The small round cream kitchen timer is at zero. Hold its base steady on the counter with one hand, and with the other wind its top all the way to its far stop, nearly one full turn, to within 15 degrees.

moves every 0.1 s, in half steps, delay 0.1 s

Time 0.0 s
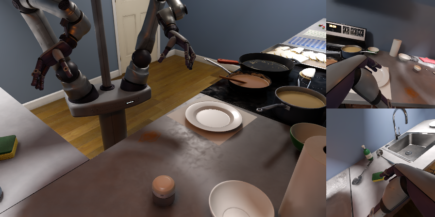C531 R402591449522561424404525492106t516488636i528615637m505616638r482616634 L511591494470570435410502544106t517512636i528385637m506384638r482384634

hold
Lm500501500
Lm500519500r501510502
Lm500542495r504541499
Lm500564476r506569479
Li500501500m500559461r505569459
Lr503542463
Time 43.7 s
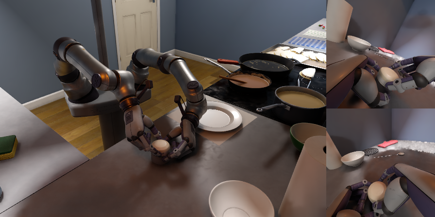C531 R495630403562577486469507405026t513517636i526587638m505532587r489528576 L499638403422547459459511591028t516486637i526414638m506468579r489472571

R504504509500556498500t506519497i498479496m500499495r500500495
R504504509497558496500t506516498i499482497m500499495r500500496
R506504509495556497500t505515498i498483497m500500496
R506504509495554497500t505521497i498477496
R506504509495548495500t505529495i497470493m500501498
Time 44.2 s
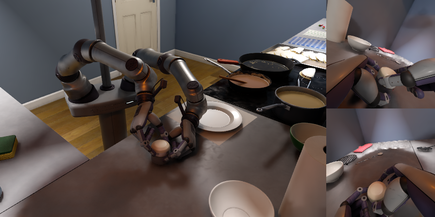C531 R495630404550574454427507432027t515516636i526587638m505532580r489527571 L499638403422547459459511591028t516486637i526414638m505468579r489472571

R506504507495540495500t506533493i497466491
R505504505495530497500i497466490
R503504504498516500500t505523496i498476495
R500504502500500502500t501506499i499493499
R500502498502486502500t500499500i500501500
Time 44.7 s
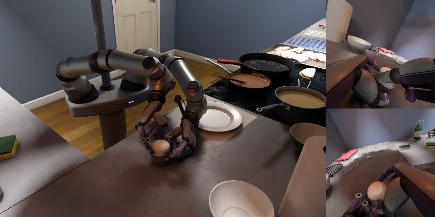C531 R496630404541571443415507448027t515516637i526587638m505532579r489527571 L499638403422547459459511591028t516486637i526414638m505468579r489472571

R497502495505470505500t499498500i500501500
R494500493506454507500t499498500i500501500
R494498493506444507500t499498500i500502500
R494496491505436505500t500495500i500504500m500500505r500500504 Lt504463491i497537489
R494496489505432505500t501496500m500501512r500501510
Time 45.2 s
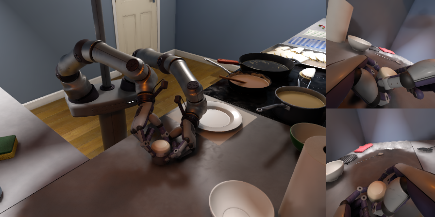C531 R496631404554576465440506420032t515513637i526591638m506532579r489527571 L500638403422547459459511590028t517486637i526414638m505468579r489472571

R494498491503436504500t501498500i500501500m500502513r500502513
R496498491500442500500t501500500m500503512r500502510
R498496490500450498500t501504500i500497500m500504510r500503509
R498496490500464498500t501506500i500495500r500502505
R498498492497478496500
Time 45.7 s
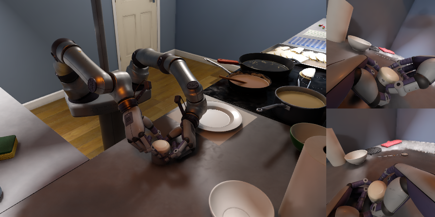C531 R495630403563578499490507401034t516513637i526590638m505536598r489531587 L500638403422547459459511590028t517486637i526414638m506468579r489472571

Rt500504500i499495500m500500501
Rt500507500i499492499m500499499
R500498500t501524496i498476495m500498495r500499496
Rt503539490i497462488m500498495r500498495
Rt504542488i496459486m500498495r500499495
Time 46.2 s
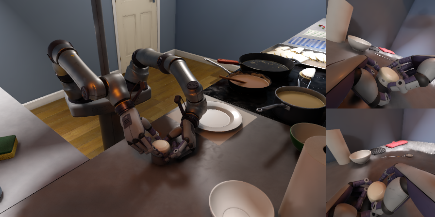C531 R495630402564577501495506400029t516516637i526587638m505535596r489530586 L499638403422547459459511590028t517486637i526414638m506468579r489472571

Rt505543487i496457485m500498495r500499495 Lt504464492i497536489
R500500500500504500500m500498495r500499495
R500500502500510502500t505539490i497461488m500498495r500499495
R501500504500520502500t505533492i497467491m500499495r500499495
R501502506500530502500t506526495i498473494m500499495r500499495
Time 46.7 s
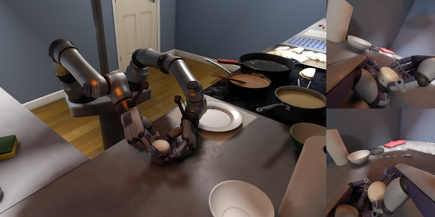C531 R495630403563577497487507401026t513517637i526587638m506532587r489528577 L499638403422547459459511591028t516486637i526414638m505468579r489472571

R501504506500536500500t506519497i498479496m500499495r500499495
R501504506500538500500t506515498i499483497m500499495r500500495
R501502504500530500500t505513499i499485498m500500496r500500496
R501502504500518500500t504517498i498481497m500500497
R500500502500512500500t505526495i498473494m500501498
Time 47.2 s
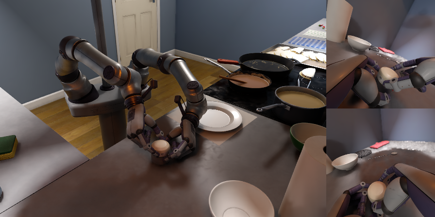C531 R495630403561577480461507408027t515516637i526587638m505531580r489528570 L499638403422547459459511591028t516486637i526414638m505468579r489472571

R500500502500510502500t506534492i497465491
R500500502500508502500t506535491i497464490
R500502502500508500500m500500499
R500502502500510500500t507533492i497466490
R500502502500514500500t507531493i497467491
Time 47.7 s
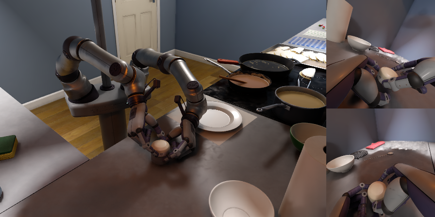C531 R495630403559577475454507411026t514517637i526587638m505532579r489528570 L499638403422547459459511591028t516486637i526414638m505468579r489472571

R500502502500514500500t507528494i498470493
R500502502500510500500t506525495i497473494
R500502502500506500500t506523496i498475495
R500502502500506500500t506522496i498477495
R500502502500506498500t505521497i498477496
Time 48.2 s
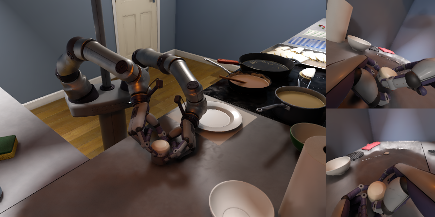C531 R495630403557577470447507416027t516517637i526587638m505532579r489528570 L499638403422547459459511591028t516486637i526414638m505468579r489472571

R502500502500506498500
R502500502500508500500t505525495i498473494
R502502502500512500500t505528494i497470493
R500502502500516498500t506529494i497468492
R501502504500516498500t506531493i497466491
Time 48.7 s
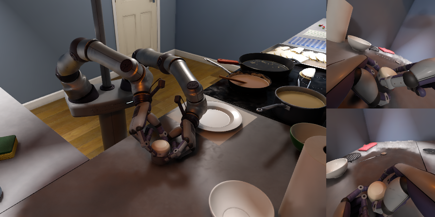C531 R495630403555576464439507421026t515517637i526587638m506532579r489528570 L499638403422547459459511591028t516486637i526414638m505468579r489472571

R501502504500514498500
R502502502500510500500i497467491
R500502502500506500500
R500502502500506500500t507529494i497469492
R500502500500506500500t507528494
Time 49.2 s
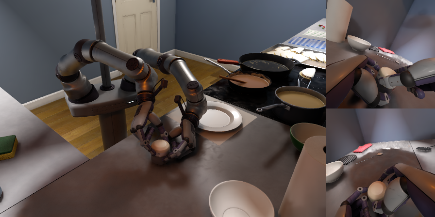C531 R495630404552575459433507426026t514517637i526587638m505532579r489528570 L499638403422547459459511591028t516485637i526414638m506468579r489472571

R500502500500506500500t508527495i497471493
R500504502500508500500t508526495
R500500500500498500500i497472494 L500500500500500500500
hold
hold
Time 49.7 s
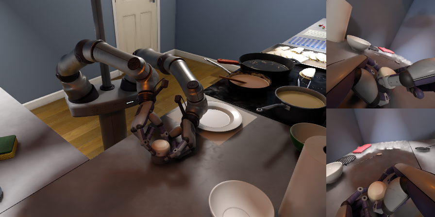C531 R495630404552575459433507426026t515517637i526587638m505532579r489528570 L499638403421547460460510591028t515485637i526414638m506468579r489472571

hold
hold
Rt504513499i498485498 Lt503481498i498519497
Rt501500500i500501500 Lt501500500i500499500
Rt500499500 Lt500501500
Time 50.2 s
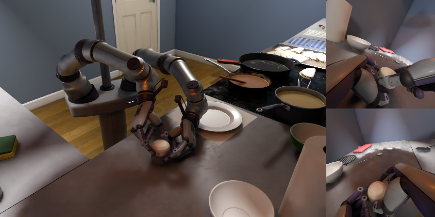C531 R495630404552575459433507426028t514516637i526588638m506532579r489528570 L499638403421547460460511591029t516486637i526413638m506468579r489472571

Rt500499500i500502500 Lt500501500i500499500
Rt500498500i500501500 Lt500502500i500499500
Rt500498500i500502500 Lt500502500i500498500
Rt501494500i500504500m500501508r500500507 Lt500506500i500495500m500499508r500499507
Rt501496500m500502510r500501510 Lt500504500m500498510r500499510
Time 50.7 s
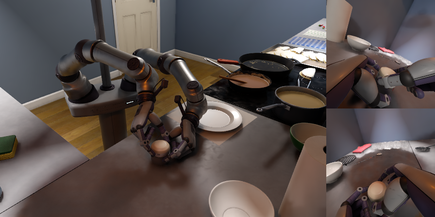C531 R495630404552575459432507427033t515513637i526592638m505532580r489528572 L499638403421547460460511591035t516490637i526409638m506468580r489472572

R498494502t502493500i501506500m500502510r500502513 L507498503t500505500i500493500m500498510r500498511
R493482506t501492500i501508500m500503510r500502510 L516494507t501506500i501492500m500497510r500498510
R484468511t501494500i501505500m500503509r500502507 L528488515t500505500m500497509r500498508
R473458520t500494500i500505500m500502508r500501504 L537482521t500505500m500498507
R467454527t500495500i500504500 L542476526t500505500i500497500m500499504
